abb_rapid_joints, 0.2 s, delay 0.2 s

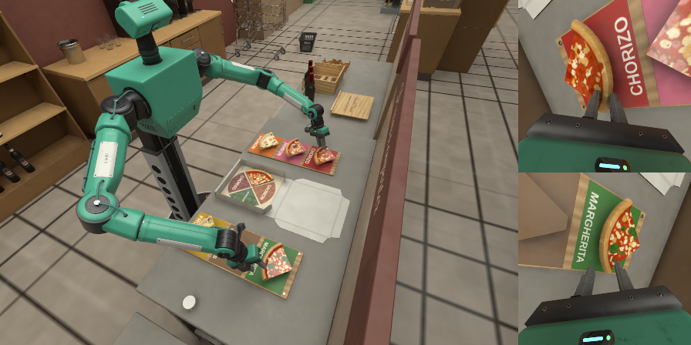R joints 72 56 -96 79 -94 42 -95, 697 -408 91, 38 21 -90, 80 43 43, 38. L joints 51 47 -63 70 -108 55 -102, 722 389 54, 35 -20 -91, -79 45 -41, 20. Torso joints 792. Base. Camera 916 -741 984, -34 62 -71, 90 43 -5
T_ROB_R: MoveAbsJ [71.7,56.5,-95.8,79.0,-93.7,42.1,-95.4], vmax, fine, tool0;
T_ROB_R: g_MoveTo 38.1;
T_ROB_L: MoveAbsJ [50.8,47.3,-62.9,70.4,-108.2,54.7,-102.5], vmax, fine, tool0;
T_ROB_L: g_MoveTo 19.7;
Set_torso [791.6];
Set_base [0.0,0.0,0.0];

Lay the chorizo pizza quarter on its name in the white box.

T_ROB_R: MoveAbsJ [71.5,56.4,-95.7,78.9,-93.6,41.7,-96.0], vmax, fine, tool0;
T_ROB_L: MoveAbsJ [52.3,48.9,-62.5,73.4,-108.2,56.8,-100.9], vmax, fine, tool0;
T_ROB_L: g_MoveTo 16.9;
